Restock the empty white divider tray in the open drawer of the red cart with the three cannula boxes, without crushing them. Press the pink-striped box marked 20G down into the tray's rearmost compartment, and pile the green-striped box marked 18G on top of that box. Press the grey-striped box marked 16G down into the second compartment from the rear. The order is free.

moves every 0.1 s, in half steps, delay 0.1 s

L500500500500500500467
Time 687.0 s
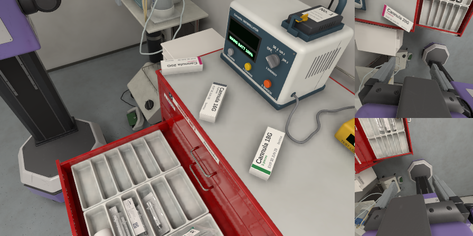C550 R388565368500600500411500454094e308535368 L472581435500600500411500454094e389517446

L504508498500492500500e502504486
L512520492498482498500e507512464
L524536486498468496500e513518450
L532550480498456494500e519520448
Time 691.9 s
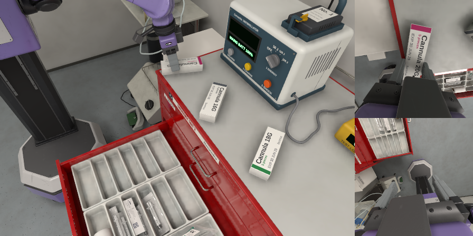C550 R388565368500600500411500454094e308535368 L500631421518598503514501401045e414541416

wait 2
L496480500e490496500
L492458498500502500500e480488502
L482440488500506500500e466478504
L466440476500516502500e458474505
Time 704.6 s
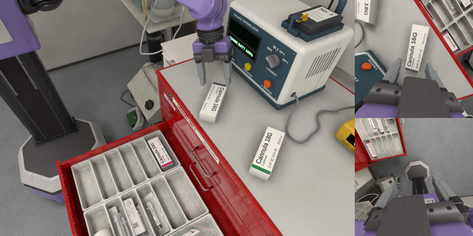C550 R374565361500600500411500454094e294535362 L530623386516596475409524534065e448555438

L500536490
L502528494
L502522496
L502516496
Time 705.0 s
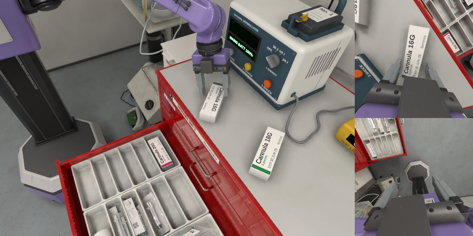C550 R374565361500600500411500454094e294535362 L530630384516596476409524535065e449559436

hold
L500504498
hold
hold
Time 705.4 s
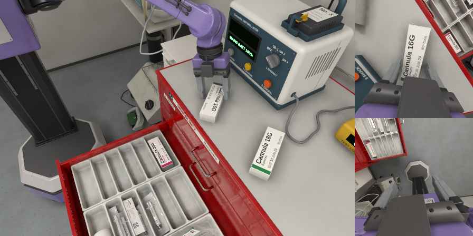C550 R374565361500600500411500454094e294535362 L530632383516596476409524535065e449561435

L500498500500500500497
hold
hold
L500500500500500500497
hold
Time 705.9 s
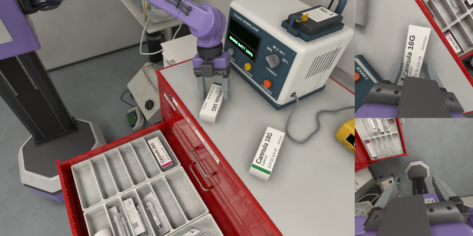C550 R374565361500600500411500454094e294535362 L530632383516596476409524535059e449561435

L500500500500500500497
hold
L498500500500500500497
hold
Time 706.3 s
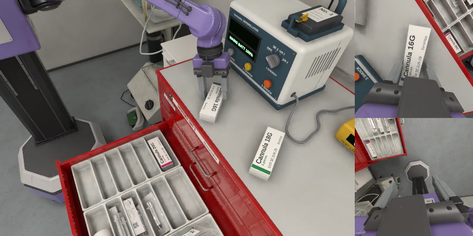C550 R374565361500600500411500454094e294535362 L531632383516596476409524535053e449561435

L498498500500500498497
L500498500
L500500500500500500497
hold
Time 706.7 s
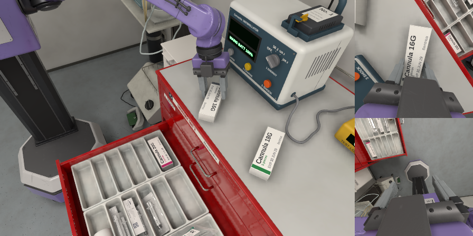C550 R374565361500600500411500454094e294535362 L530632383517596476409524535049e449560435

hold
hold
L500500500500500500497
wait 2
L490496494500504500500
L478492486500508500500
L464490477500514500500
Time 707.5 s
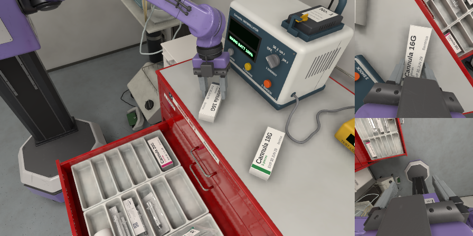C550 R374565361500600500411500454094e294535362 L530632383516596476409524535048e449560435

L460492473500518500500
L460496473500520500500
L464500475500520500500
L470502480500516500500
